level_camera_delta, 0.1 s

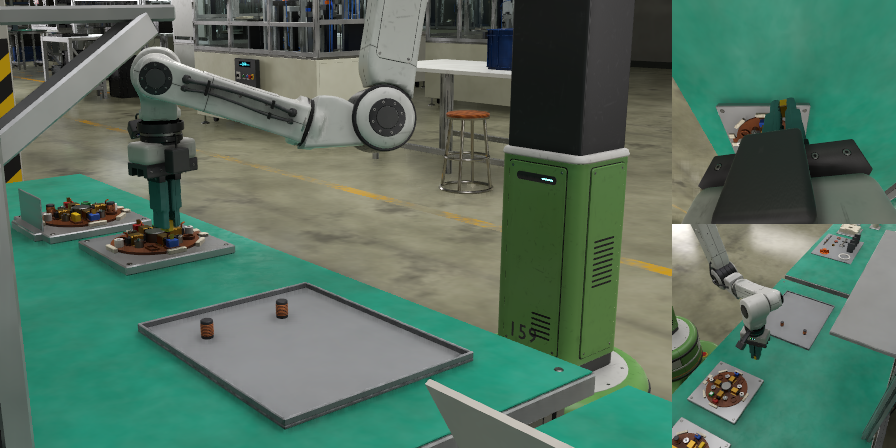R -266 320 1282, 0 100 0, -67 0 -74, 10. Base. Camera 411, 0 25 97, 100 1 0

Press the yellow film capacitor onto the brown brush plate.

R475503548500513500490 B500500500
